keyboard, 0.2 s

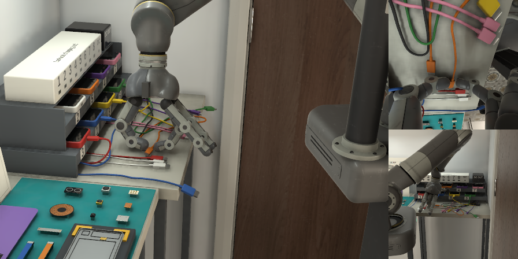R -69 558 1197, 1 98 -21, 98 -5 -17, 11, tips 0 -19 158, 30 124 158, 0 15 160, -30 124 158. Base. Camera 1415, 2 39 92, 100 -4 0

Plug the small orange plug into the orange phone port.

> a1 s1 index 0 -1 1
